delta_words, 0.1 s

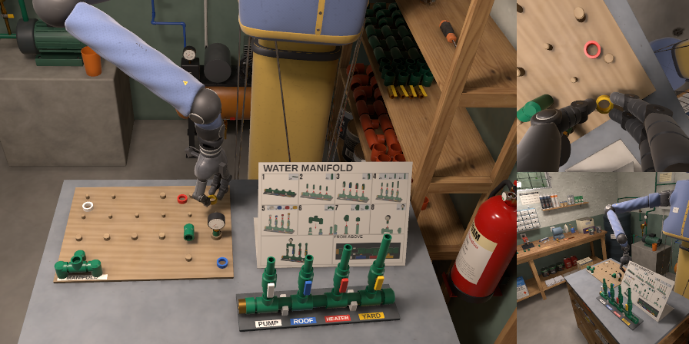R -82 1207 1194, 1 100 0, 57 -1 82, 21, tips 0 -22 176, 15 21 177, -15 21 178. Base. Camera 2092, 3 68 73, 100 -5 0

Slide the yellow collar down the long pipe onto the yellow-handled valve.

R up 10 near 1 tipaway 0 close 15t500504499i500498499m500495499 B500500500
